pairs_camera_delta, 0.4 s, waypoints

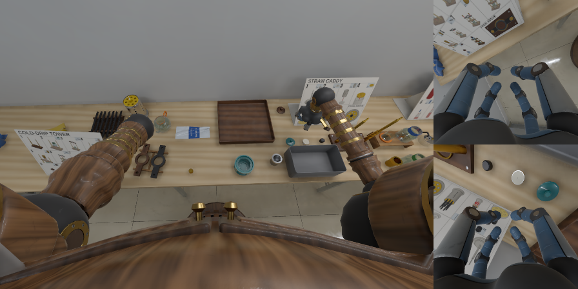R 530 -139 971, 28 22 94, -89 -30 34, 37, tips 0 -28 179, 28 0 179, 0 28 178, -29 0 179. L -615 248 701, -32 7 94, 92 -22 33, 38, tips 0 29 179, 29 0 179, 0 -29 179, -29 0 179. Base. Camera 950, 0 -45 -89

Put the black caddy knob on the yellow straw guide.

R: position x=+106 y=+63 z=+17 rotation rx=+3.7 ry=+9.8 rz=+23.9 grip=-1 thumb thumb_x=+0 thumb_y=-1 thumb_z=+0 index index_x=+0 index_y=+0 index_z=+0 middle middle_x=+0 middle_y=+0 middle_z=+0 ring ring_x=+0 ring_y=+0 ring_z=+0 | L: position x=+0 y=+0 z=+0 thumb thumb_x=+0 thumb_y=+0 thumb_z=+0 index index_x=+0 index_y=+0 index_z=+0 middle middle_x=+0 middle_y=+0 middle_z=+0 ring ring_x=+0 ring_y=+0 ring_z=+0 | base forward=+0 left=+0 turn_left=+0.0
